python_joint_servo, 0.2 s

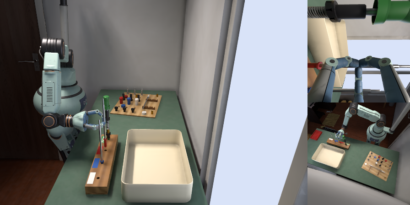R joints 79 62 94 101 89 -127, 335 -508 215, 100 1 -1, 1 -51 86, 2, tips 0 -7 132, 5 3 132, -13 7 132. Torso joints 319. Base. Camera 528 -1519 776, 3 91 -41, 100 -2 3
arm.servo_j([1.372, 1.089, 1.646, 1.769, 1.555, -2.213])
arm.gripper.move(0.002)
arm.move_thumb(0.000, -0.007, 0.132)
arm.move_index(0.005, 0.003, 0.132)
arm.move_middle(-0.013, 0.007, 0.132)
torso.move(0.319)
base.move(0.000, 0.000, 0.000)

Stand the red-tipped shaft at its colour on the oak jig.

arm.servo_j([1.370, 1.091, 1.649, 1.770, 1.553, -2.221])
arm.gripper.move(0.000)
arm.move_thumb(0.000, 0.002, 0.125)
arm.move_index(-0.007, -0.004, 0.122)
arm.move_middle(-0.001, 0.000, 0.124)
